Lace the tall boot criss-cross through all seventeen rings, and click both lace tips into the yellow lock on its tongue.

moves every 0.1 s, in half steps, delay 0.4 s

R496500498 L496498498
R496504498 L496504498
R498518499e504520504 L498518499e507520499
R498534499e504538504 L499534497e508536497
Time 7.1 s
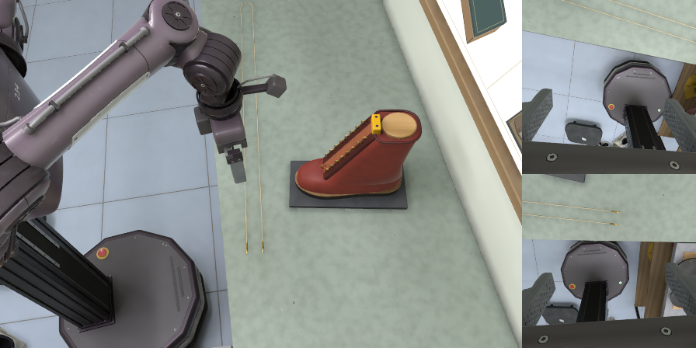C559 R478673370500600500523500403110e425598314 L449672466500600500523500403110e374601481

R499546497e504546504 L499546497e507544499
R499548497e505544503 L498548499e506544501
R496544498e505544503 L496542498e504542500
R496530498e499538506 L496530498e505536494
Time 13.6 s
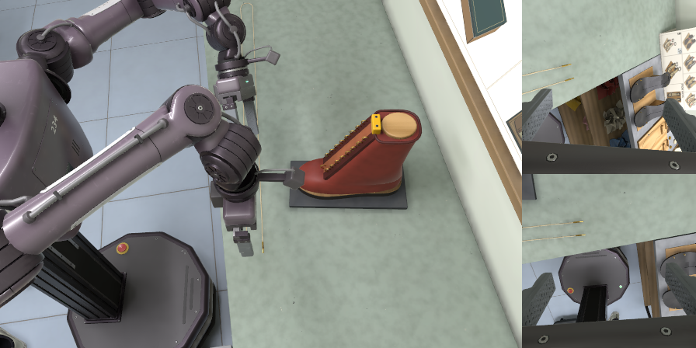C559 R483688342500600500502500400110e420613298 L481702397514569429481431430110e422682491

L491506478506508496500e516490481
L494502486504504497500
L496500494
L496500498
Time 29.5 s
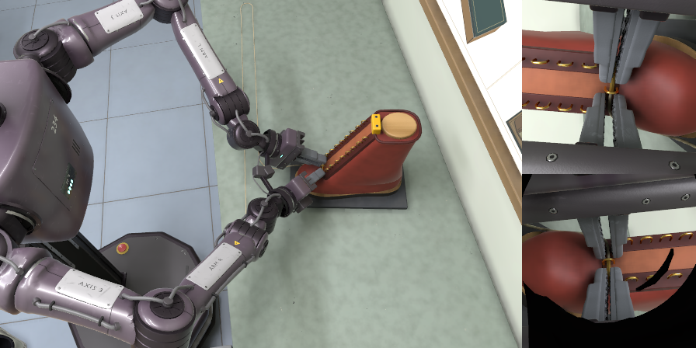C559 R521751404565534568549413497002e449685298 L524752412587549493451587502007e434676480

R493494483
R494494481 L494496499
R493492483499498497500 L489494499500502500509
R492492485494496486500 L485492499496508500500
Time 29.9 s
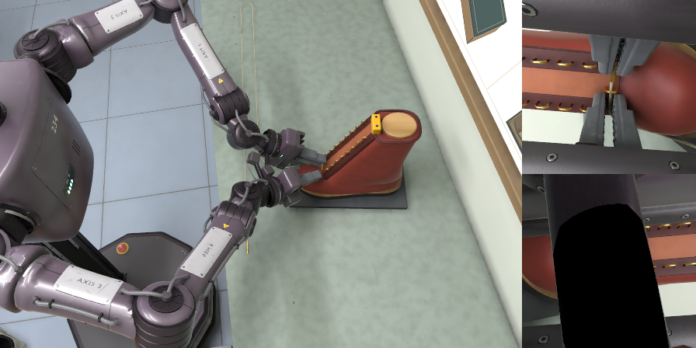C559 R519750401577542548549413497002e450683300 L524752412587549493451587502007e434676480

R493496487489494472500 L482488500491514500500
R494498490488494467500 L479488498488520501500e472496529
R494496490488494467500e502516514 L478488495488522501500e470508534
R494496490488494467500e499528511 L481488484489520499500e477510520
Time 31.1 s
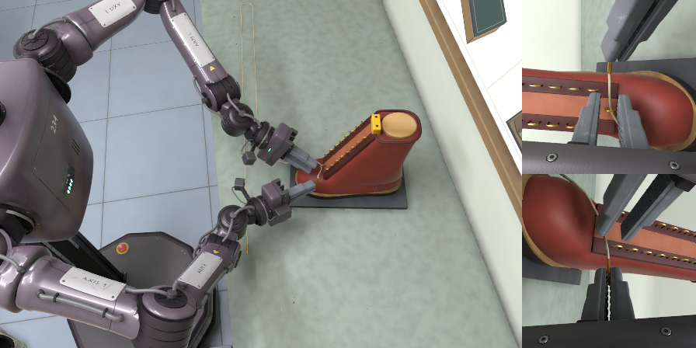C559 R516748393586513549505402517002e449688300 L517747404580546462451587503016e427675488

hold
hold
hold
hold
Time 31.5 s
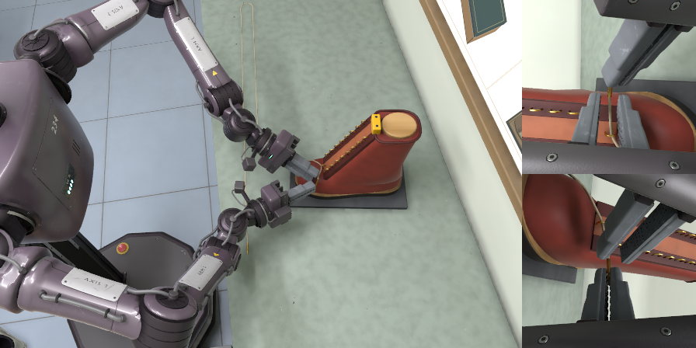C559 R516748393586511550503402518002e449689300 L517747399579545459451587503016e429676485

L497498501
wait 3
L505502494500502500496
L511504488
L512506490
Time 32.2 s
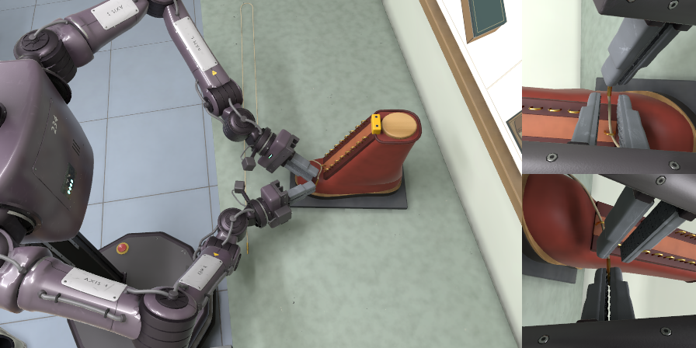C559 R516748393586511550503402518002e449689300 L517747399579545459451587502016e429676486

L507504495
L502500496
hold
hold
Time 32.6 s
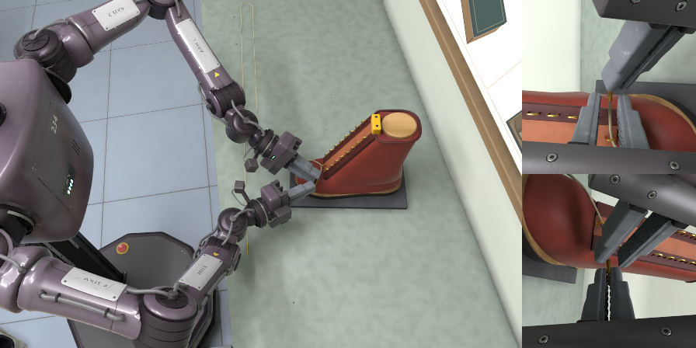C559 R516748393586511550503402518002e449689300 L519748398579545458451587503016e430676484

L498498499502500501488
hold
L498498499
hold
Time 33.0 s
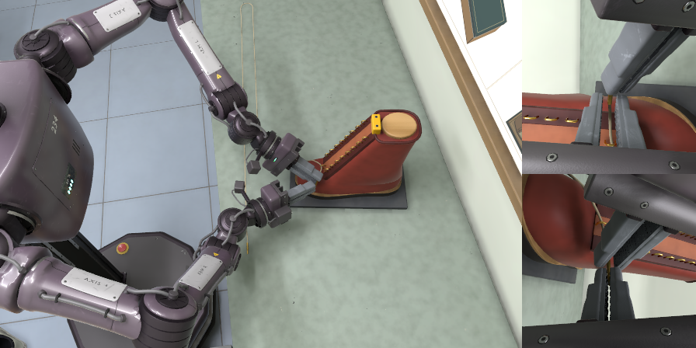C559 R516748393586511550503402518002e449689300 L520748397579545458451587503012e431677483

hold
hold
R496498498498500499510
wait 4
R498498499
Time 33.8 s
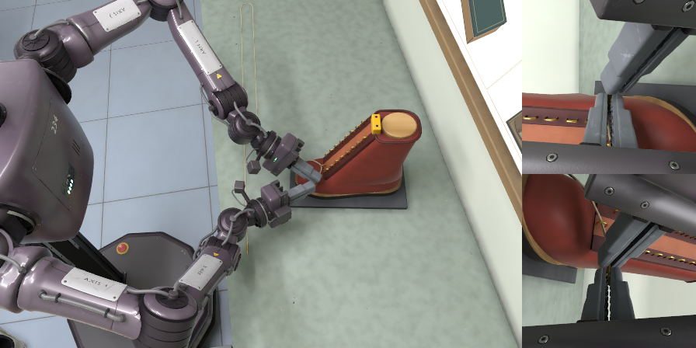C559 R516748393586511549503402518002e449689300 L520748397579546459451587503003e431677483

R497498496502500501500 L498498499
R490496479503498504500e492502476 L497496505503494499500
R485492463505496507500e482504451 L495494513507486499500
R491492469509492513500e476502441 L495490518509478500500
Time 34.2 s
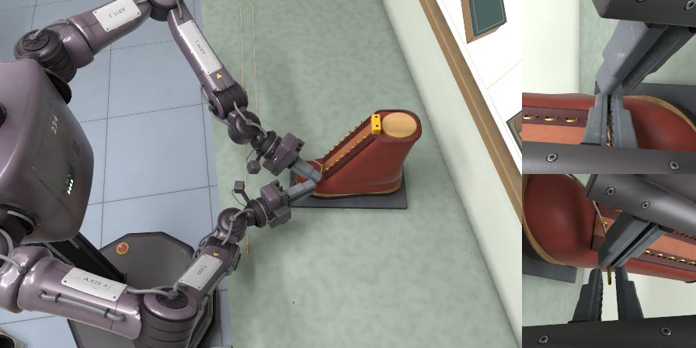C559 R516748393586512549503402518012e449689300 L520748397579546459451587503003e431677483

R499496484512490521500e477500448 L495490522511472501500
R505498494514488525500e483494462 L495490527513468500500
R507500499514486525500 L496490530513468500500
R508498502514486525500 L499492529513468500500
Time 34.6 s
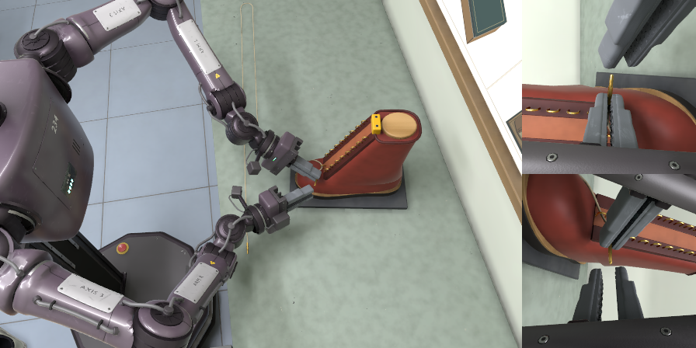C559 R514747388585514552507401516012e447689294 L520748399581547466451587503003e431676483

R507498504514488525500 L502494528513468500500
R508498502514488525500 L504494524515468501500
R508498502512488524500 L505494525515468501500
R506498501512488521500 L504496520512474499500
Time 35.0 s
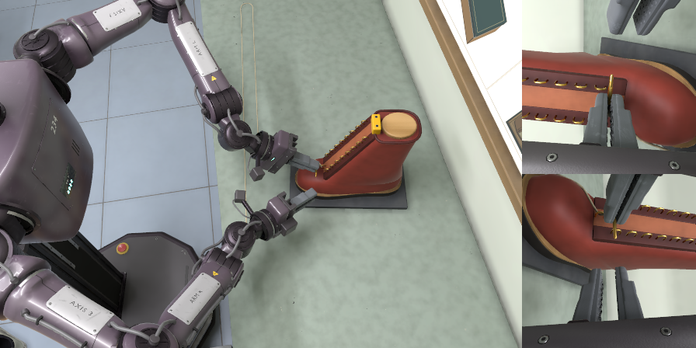C559 R516747387576523561524403506012e443688285 L519746405586549491450587499003e433676481

R504498500510490516500 L501498516509480500500e510538471
R504498502506494510500 L500498509504488500500
R501498503504498506500
hold
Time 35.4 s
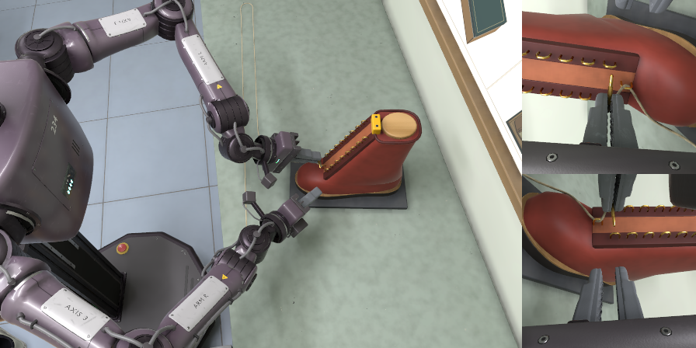C559 R518747387565529570542409499012e442685282 L520745411586549516451587497003e436685476

hold
hold
hold
hold
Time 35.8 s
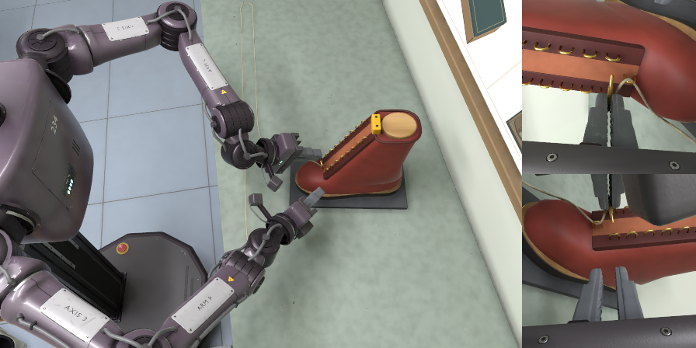C559 R519747388560531574549413497012e442685282 L521745413584548524451587496003e437690472

hold
R497496501
hold
R497498501
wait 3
R499498502500498500497 L506502496497506501500
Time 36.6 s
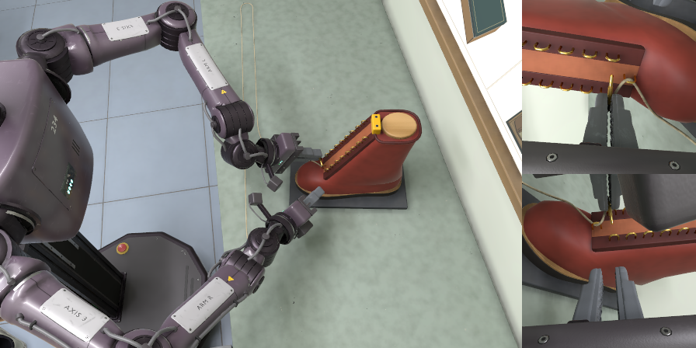C559 R519747388560531574549413497012e442685282 L521745413584548524451587496003e437690472

R498498504 L515506492494510499500
R499496506 L515504492496508500500
R501496512 L509502491
R502496514 L505502487496506500500
R501496516 L503502486494510499500
R502494523 L504500488494516499500
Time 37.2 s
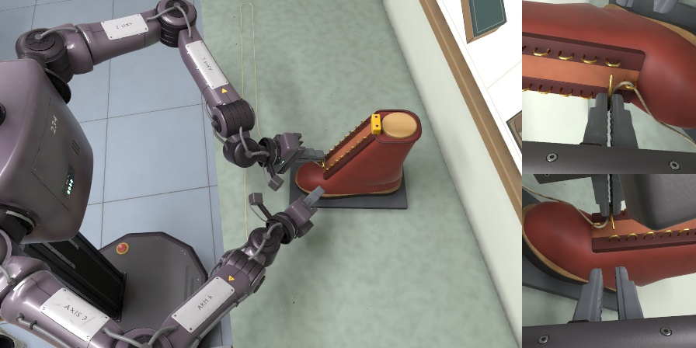C559 R519747388559531575549413497012e442685282 L523746412585549520451587495003e438687473

R503494526e512502524 L504500488494520499500
R504496527e513500527 L502498487494522499500e499462511
R507496526e514502530 L501498489494524499500
R506496523 L502498492494524499500
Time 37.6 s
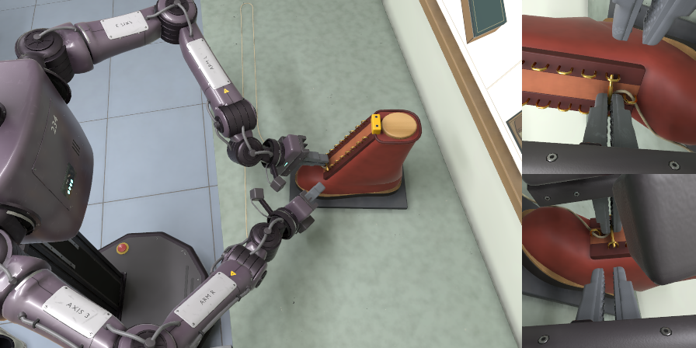C559 R520746391559531575549413497009e443685284 L525746409586549514451587496003e438684473

R506500519 L501500494494522499500
R506502514 L497498496496514498500
R507502508 L498498499
R506502505
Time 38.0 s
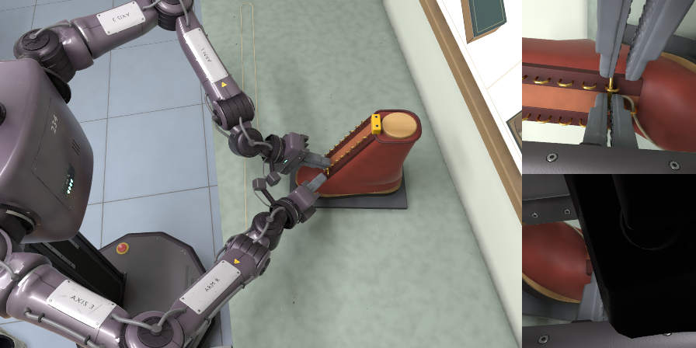C559 R521746397559531575549413497009e446685289 L526747406587549497451587500003e437676476

R503502504
hold
hold
R498498499500500500491
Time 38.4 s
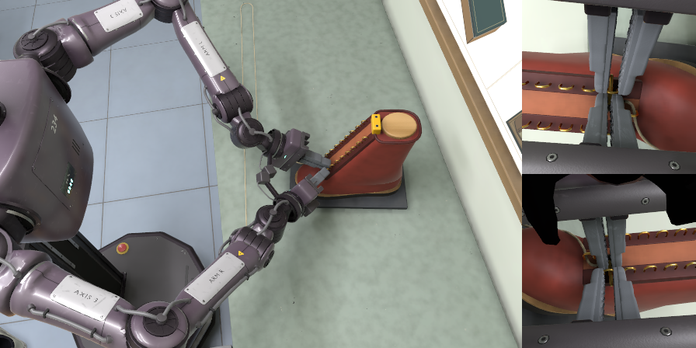C559 R523746401559531575549413497009e447686293 L526747406587548486452588502003e435674479

hold
hold
hold
hold
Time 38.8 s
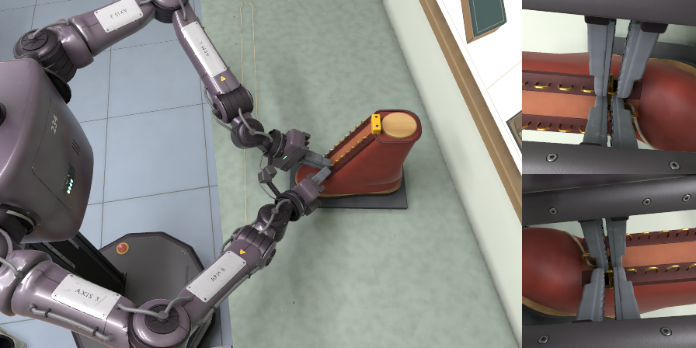C559 R524746401559531575549413497009e448686294 L526747406587548486452587502003e436674478

hold
hold
L498498499500500500510
L498498499500500500506
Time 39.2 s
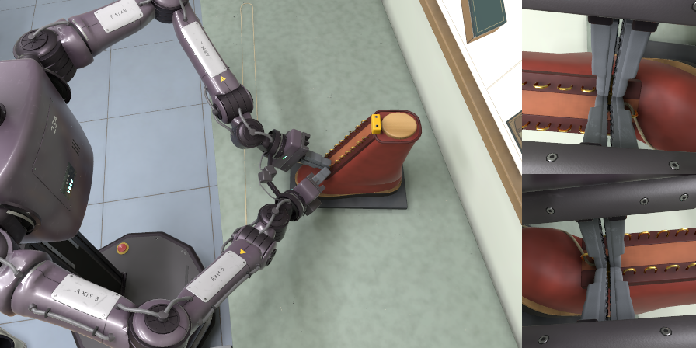C559 R524746401559531574549413497002e448686294 L526747406586548487451587503003e436674478

hold
hold
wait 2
L496498500
L488492501
